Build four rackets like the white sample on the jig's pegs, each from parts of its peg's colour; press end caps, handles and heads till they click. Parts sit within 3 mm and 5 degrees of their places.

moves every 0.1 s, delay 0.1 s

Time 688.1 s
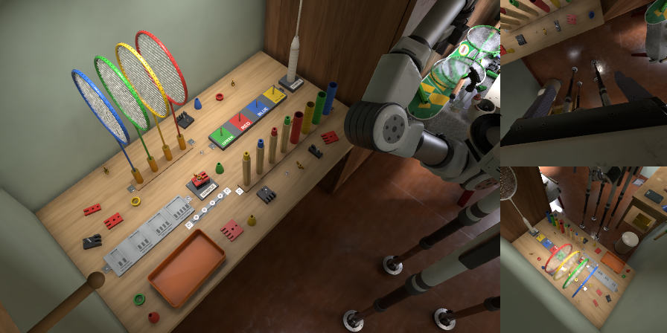C559 R607657418499600500577500564110e558634352

hold
B501499503
B504498510
B508496521
B512494532
B516492542
B519490551
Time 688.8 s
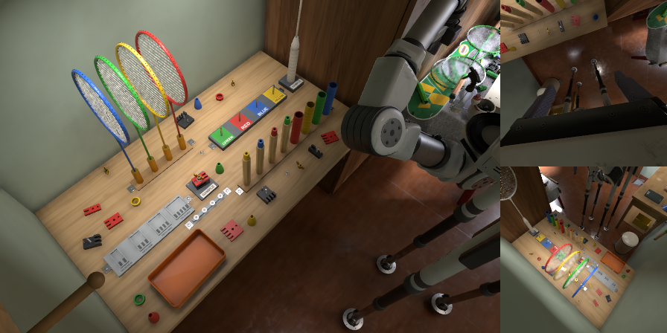C559 R601657417499600500573500568110e555633349

B523489559
B525487567
B528486573
B529486577
B531486580
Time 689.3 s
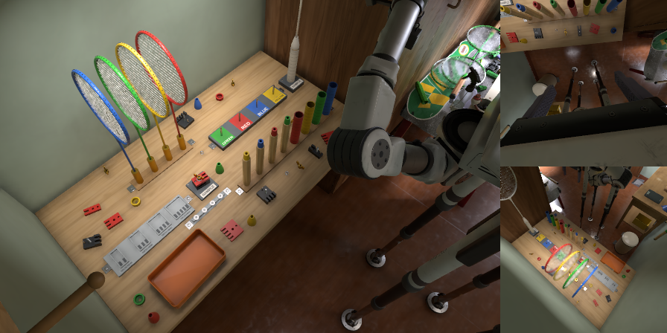C559 R577657412499600500557500582110e547634335

B532486582
B532485583
B531485581
B530486579
B528487574
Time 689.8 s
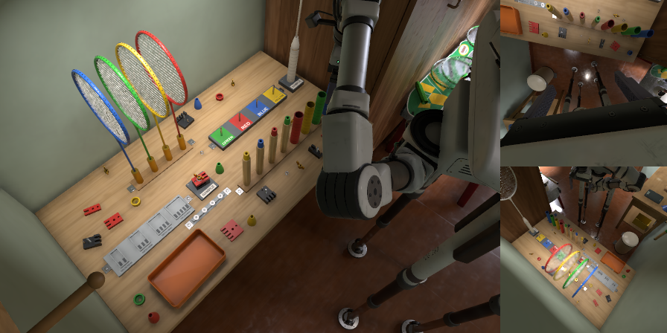C559 R547657398499600500531500595110e540634315

B526488569
B523488562
B521489554
B517491545
B513493535
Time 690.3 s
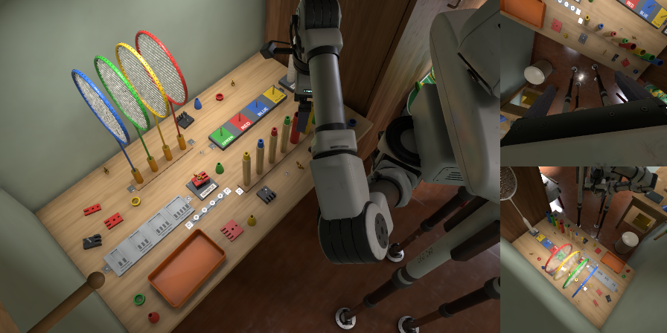C559 R527657379499600500508500600110e540634298

B509495525
B505497514
hold
hold
hold
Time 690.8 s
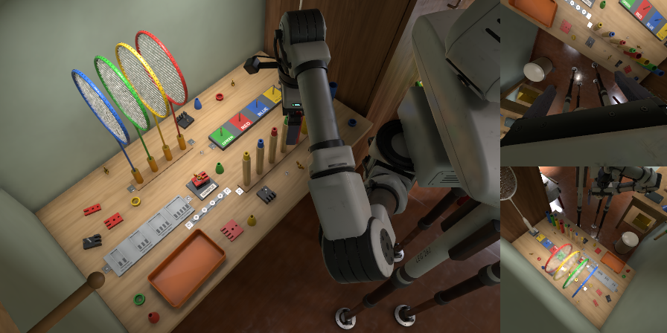C559 R521657372499600500500500600110e540634292

hold
hold
R503505503500501499460
R507512507500502497460
R511524513500504495460
R514534518500505493460
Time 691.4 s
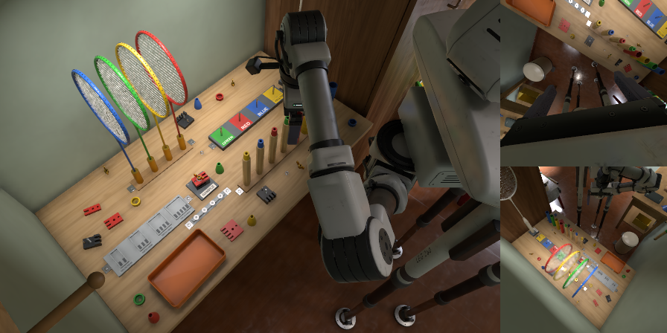C559 R522659374501600500501500600101e539634292

R516543521500505492465
R516548521500505493500e470520510
R515549521500505494500e468522513
R515549523500504494500e469519517
R516547525499503495500e464523523
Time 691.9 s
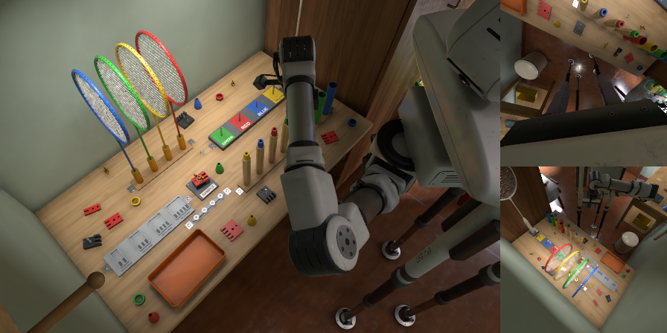C559 R530680384513599498510500599052e527641297

R518544528499502496500e463521528
R519542531500502497500e467514533
R521539533500501497500e466517539
R524535535e467516545
R526533537e473507550
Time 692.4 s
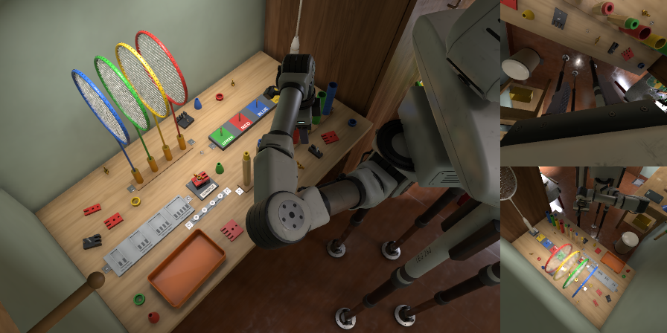C559 R539703399520598496514501599052e509650312

R528529538e480496554
R529527539e484493558
R530525539501499500500e484505562
R531524539501498501500e485515565
R532523539501498502500e491512567
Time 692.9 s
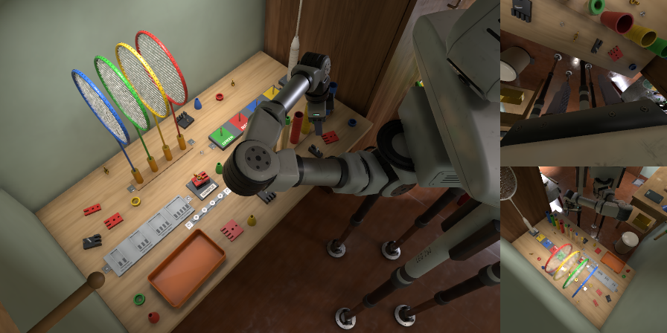C559 R553718418520598496514501599052e498652342

R533523539501498502500
R533522538501498503500
R533522538501497503500
R533523537501497504500
R534525537501497504500
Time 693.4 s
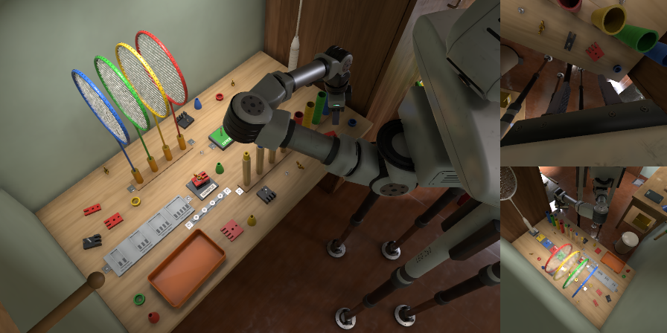C559 R570730438517599498510501599052e498655376

R533526536501497505500
R532528534501496505500
R530530532501496506500
R528533529501496506500
R523534524501496506500
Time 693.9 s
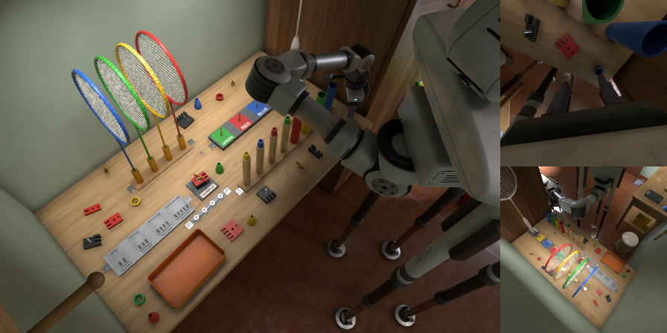C559 R587745456508600499504501600052e512659408

R516533518501497506500
R509530511501498504500
R503525505501499502500
R500518501501499501500
R500511500
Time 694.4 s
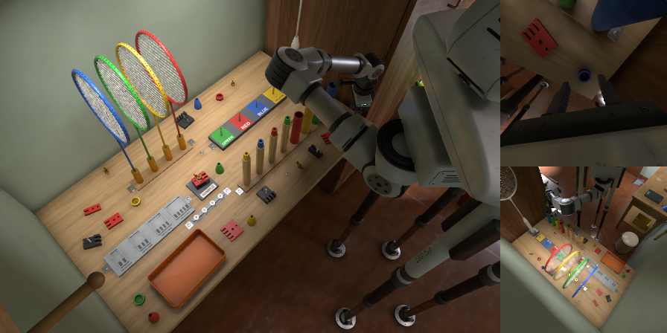C559 R595761464500600500500500600052e523666423

R500505500
R500502500
hold
hold
R502502500
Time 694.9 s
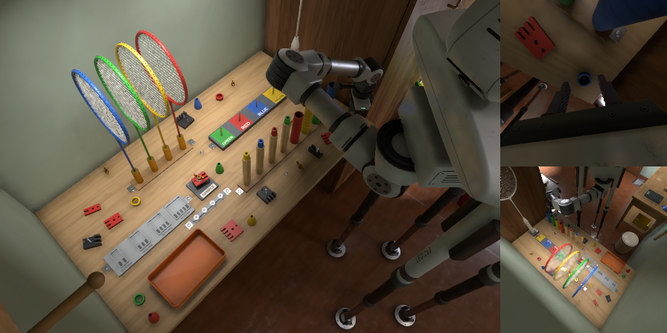C559 R595764464500600500499500600052e523668423

R504506500
R505511500
R504514500
R503515499
R501514499
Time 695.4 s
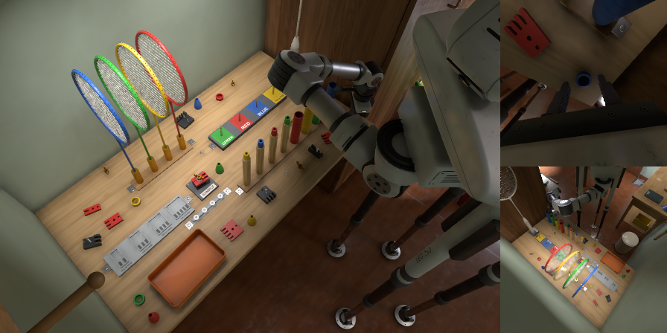C559 R597768464500600500499500600052e525671425

R500511500
R500507501
R500504500
hold
hold
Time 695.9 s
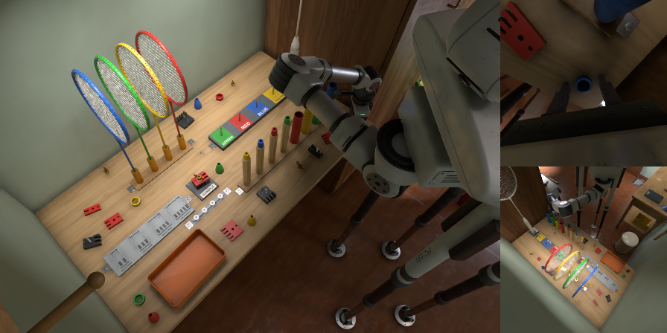C559 R597773464500600501499499600052e525674426

hold
R500500500499500500468
hold
R500500500500500500500
hold
hold
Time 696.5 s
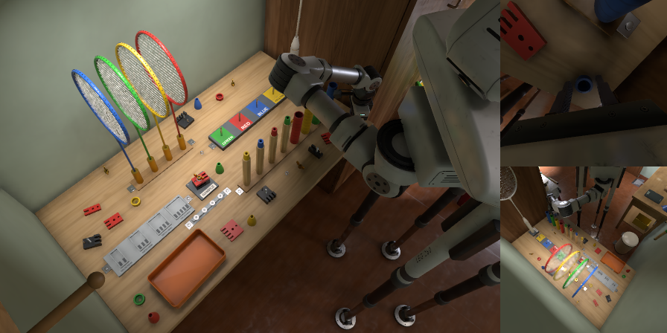C559 R597773464500600500499500600036e525674426

hold
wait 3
R500499500
R500497500
R500492500
R500485500
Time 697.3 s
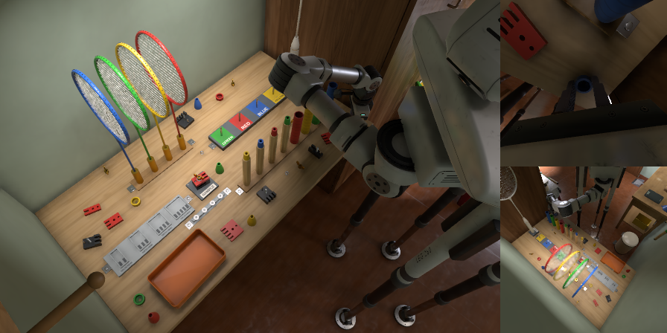C559 R597772464500600500499500600030e525674426

R500475501
R498465501
R494458499
R488453499
R480451499
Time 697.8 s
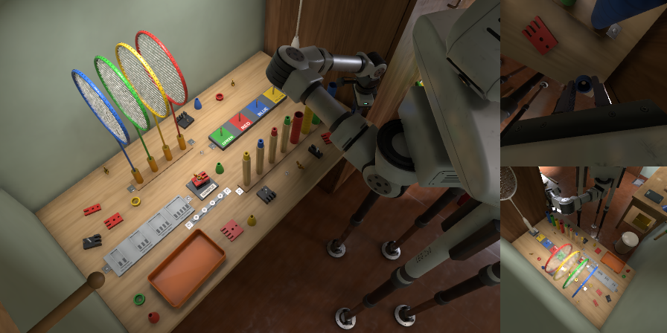C559 R595756463500600500499500600030e523665423

R472453499
R465456499
R459461500e475493465
R455467501e475500465
R450475504
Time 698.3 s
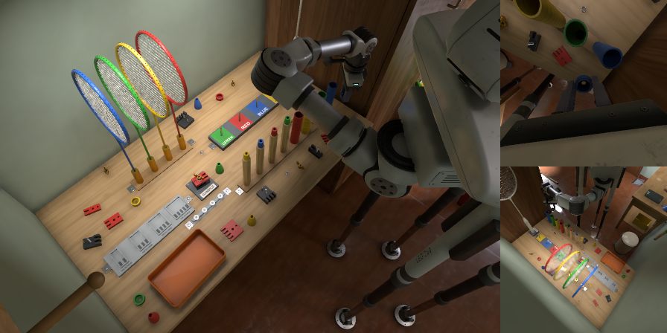C559 R579733463500600500499500600030e513654408

R447481507
R445489510
R445497512
R445504513
R445509515
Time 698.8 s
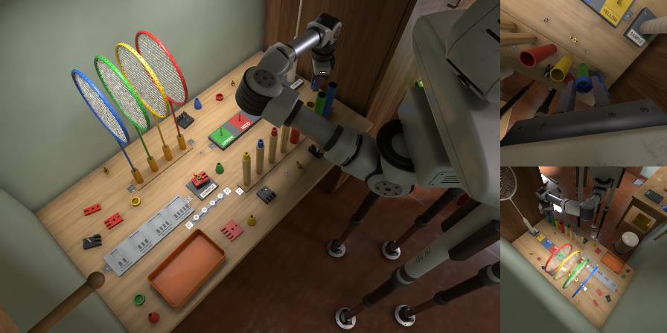C559 R551726467500600500499500600030e504655393

R446513515
R447516516
R448520515
R449523515
R452526513501501501500
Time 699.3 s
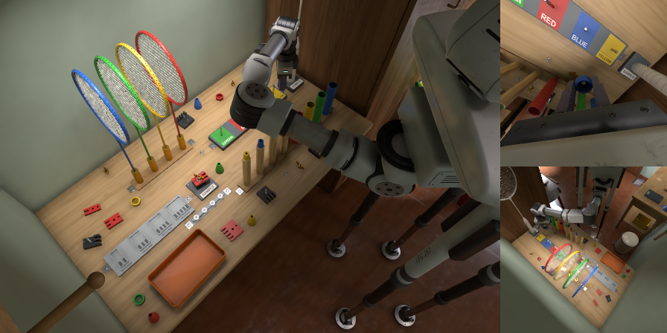C559 R524734474500600499499501600030e500662389

R458529512
R468531509
R480530506
R490525503
R497516502
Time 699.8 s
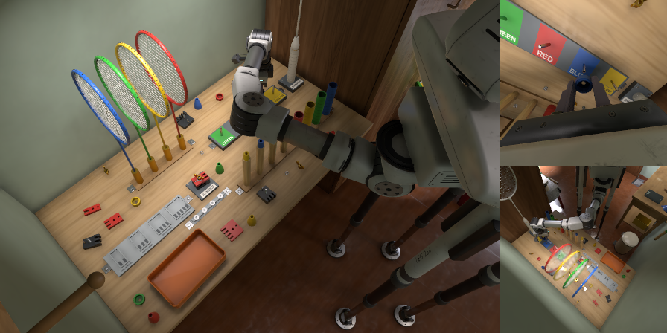C559 R507749479500600500500500600030e499672391

R500509501500499500500
hold
hold
hold
R497504500
R495509500
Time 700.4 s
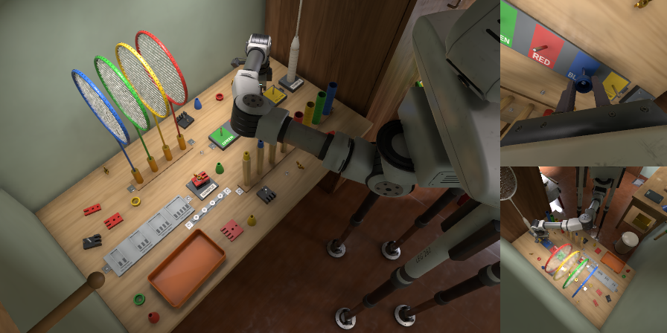C559 R507752479500600500499500600030e499675392

R496513500
R498513501
R500517501
R500522500
R500525500
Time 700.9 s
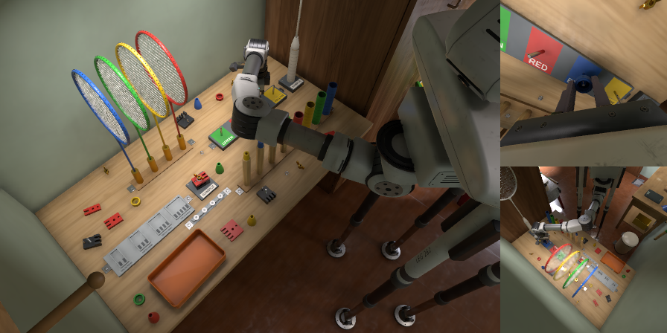C559 R505758480500600500499500600030e500678392

R500523500
R500519500
R500515500
R500514500
R500517500
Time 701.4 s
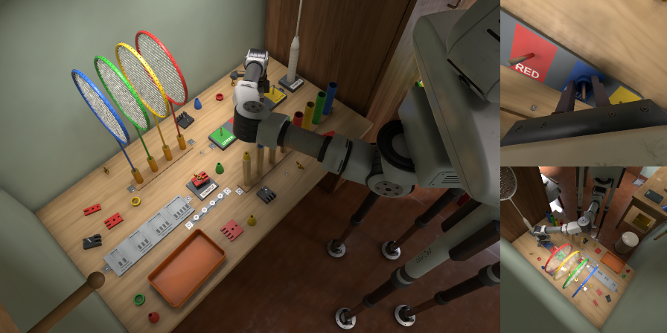C559 R505767480500600500499500600030e500683394

hold
R500516500
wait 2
R500510500
R500505500
R500502500
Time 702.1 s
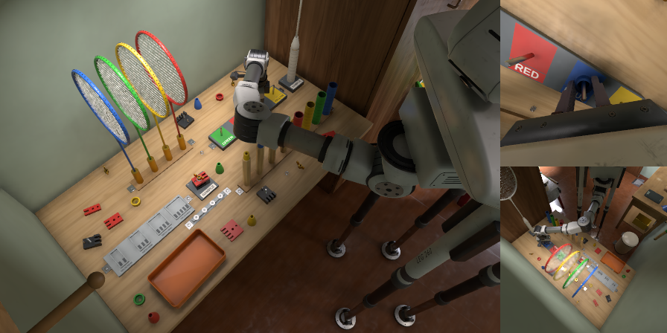C559 R505768480500600500499500600030e500684394

R500499500
R500498500
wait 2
R500500500
R500501500500500500522
hold
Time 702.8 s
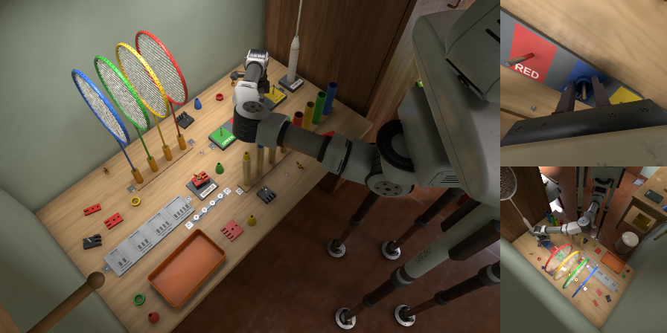C559 R505768480500600500499500600030e500683393

hold
R500501500
hold
hold
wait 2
R500496500
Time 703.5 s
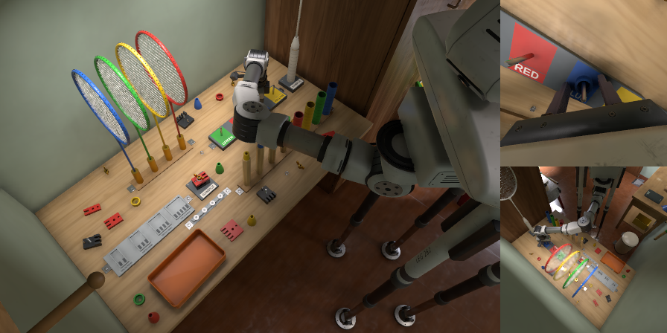C559 R505768480500600500499500600052e500684393

R500490500
R497482502500500501500
R492476504500500502500
R482472509500500503500
R472471514500500504500
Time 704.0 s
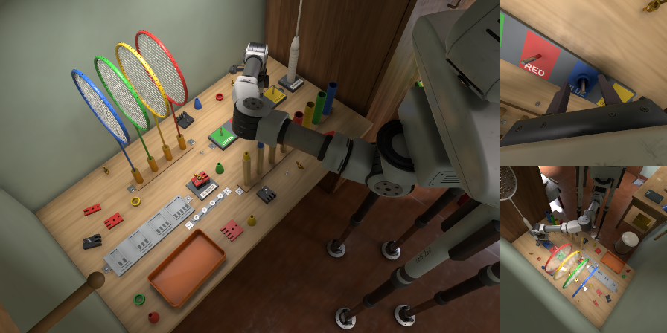C559 R503760481498600500499500600052e500680393

R461476519500500505500
R453483523500500506500
R450493524500500507500
R451502523500500507500
R458512519500500506500
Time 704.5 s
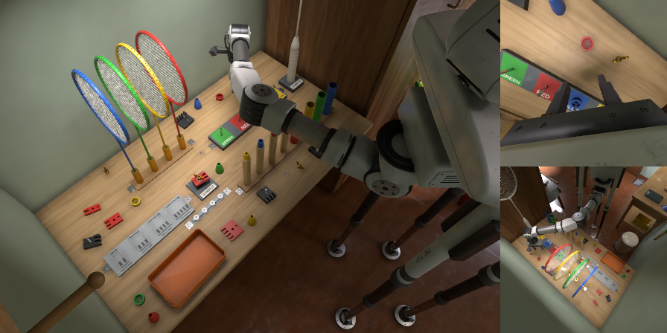C559 R482751491489599500499500600052e505677402

R467519514500500505500
R479523508
R488523504501500503500
R494519501
R497513500500500501500
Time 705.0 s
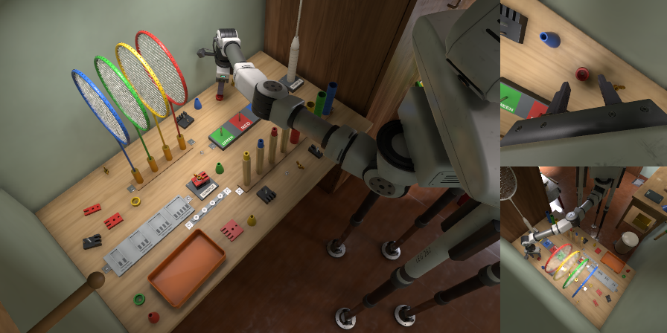C559 R469761496483599500498500600052e513686414

R499507500
hold
hold
hold
R499503499
R499506498
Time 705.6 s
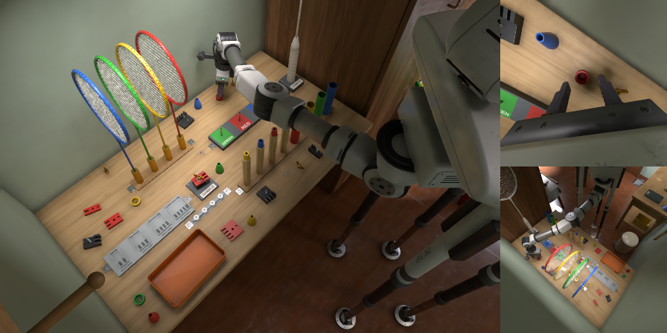C559 R469763496483598500498500600052e514688415

R499512497
R499515498
R498516498
R498514499
R498511500
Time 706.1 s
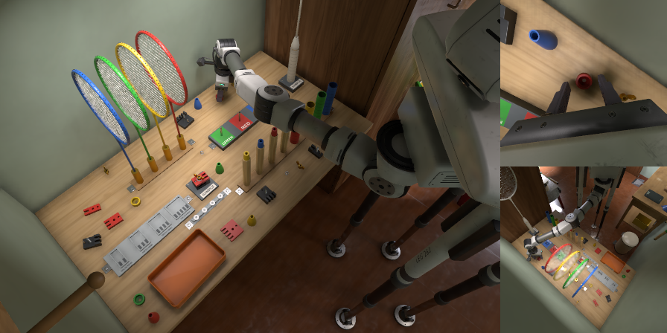C559 R468770495483599500498500600052e514691415

R498507501
R499504500
hold
hold
hold
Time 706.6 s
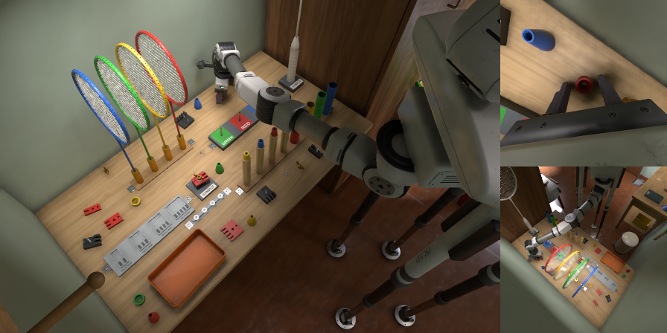C559 R467772495483599500498500600052e515694416

R500500500501500500468
hold
hold
hold
hold
hold
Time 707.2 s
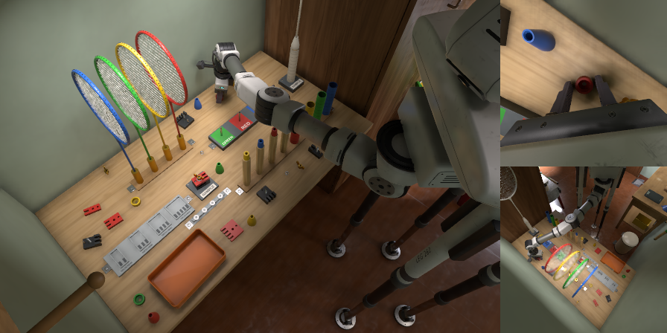C559 R467772495483598501498499600035e515693415

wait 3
R500499500
R500497500
R500493500
R501486500
R502478500
